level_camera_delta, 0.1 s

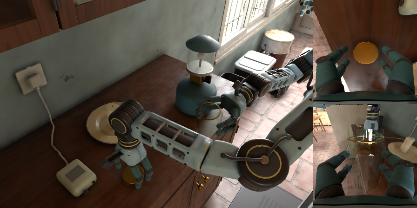R 174 541 557, -79 24 -56, -59 -4 81, 70, tips 19 -41 130, 19 45 131, -19 45 131, -19 -41 131. L -65 627 428, 1 100 0, -70 0 72, 75, tips 18 46 131, 19 -46 131, -19 -47 132, -19 45 131. Camera 661, 0 65 76, 100 -1 0

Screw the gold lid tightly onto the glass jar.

R500500500500500500485t500546486i500433464m500433464r500563466 L500516499500503501497t500499500i500501500m500501500r500499500
